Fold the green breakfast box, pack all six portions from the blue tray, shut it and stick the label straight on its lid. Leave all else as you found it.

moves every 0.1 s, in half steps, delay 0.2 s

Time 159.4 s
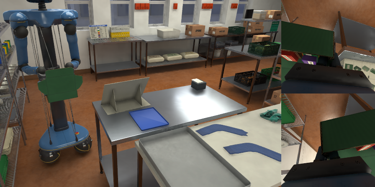C525 R292707674529582451588497547014e211666748 L345708705523589459587500548013e324667807

B501504500
B501509500
B501513500
B501517500
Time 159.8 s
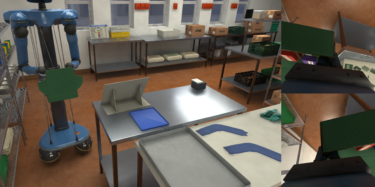C525 R293707674529582451588497547014e211666749 L345708705523589460587500548013e324667808

B501521500
B502525500
R503498501 B502528500
B503532500
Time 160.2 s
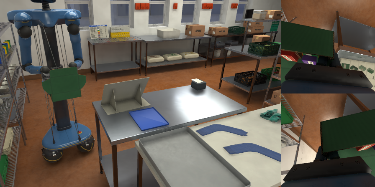C525 R301707678529582451588497547014e218666752 L353708709523589459587500548013e331667811

B503536500
B503539500
B503542500
B504545500
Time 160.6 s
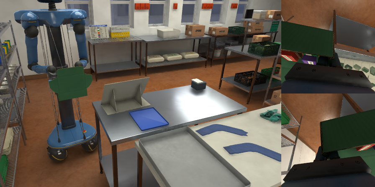C525 R314707684529582451588497547014e231666758 L366708715523589460587500548013e344667817

B504548500
B504551500
B505553500
B505555500
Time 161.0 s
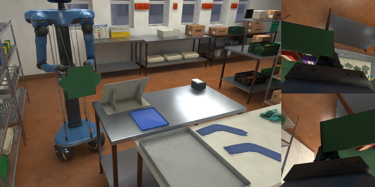C525 R333707693529582451588497547014e249666767 L385708724523589459587500548013e362667825

B505557500
B505559500
B505560500
B504561500
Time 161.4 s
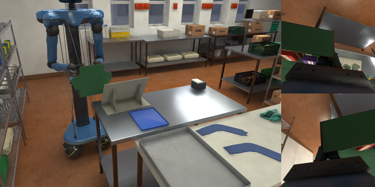C525 R356707703529582451588497547014e271666777 L408708734523589459587500548013e384667836

B505561500
B505562500
B505562500
B505562500
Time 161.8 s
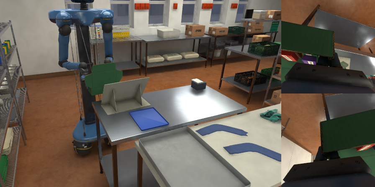C525 R381707715529582451588497547014e296666788 L433708746523589459587500548013e409667847

B505562500
B505561500
B505560500
B505559500
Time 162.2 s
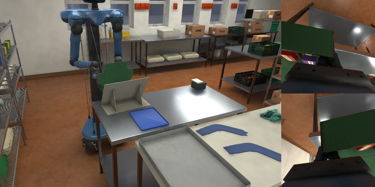C525 R406707726529582451588497547014e321666800 L459708757523589459587500548013e434667859

B505558500
B505555500
B504554500
B504552500
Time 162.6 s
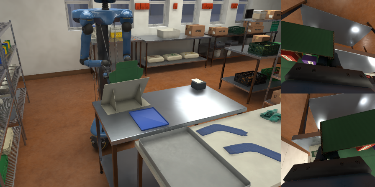C525 R430707737529582451588497547014e345666811 L482708768523589459587500548013e459667870

B504549500
B504546500
B503543500
B503540500
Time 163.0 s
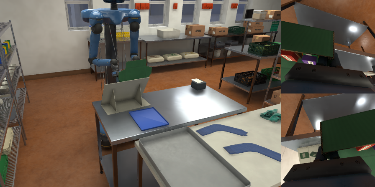C525 R451707747529582451588497547014e366666820 L503708778522589459587500548013e480667879

B503537500
B503534500
B503530500
B502526500
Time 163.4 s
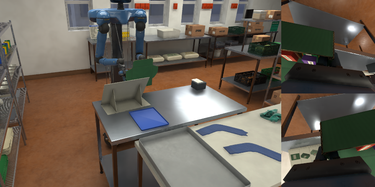C525 R467707754529582451588497547014e383666828 L519708785523589459587500548013e496667887

B502522500
B501518500
B501514500
B501510500
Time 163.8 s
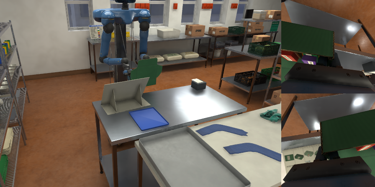C525 R477707758529582451588497547014e394666833 L529708790522589459587500548013e507667892

B501506500
B501503500
B504506500
B510514500
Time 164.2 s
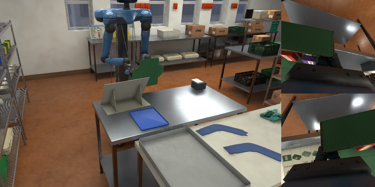C525 R480707760529582451588497547014e398666835 L533708791522589459587500548013e512667894

B516523500
B522532500
B527540501
B531546501
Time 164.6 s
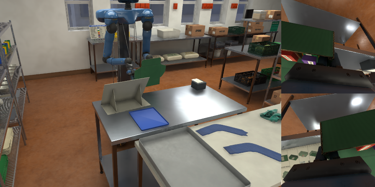C525 R488707759530582451588496547014e405666834 L540707790523588459588499548013e519667893

B534549500
B536551500
B536553500
B536553500
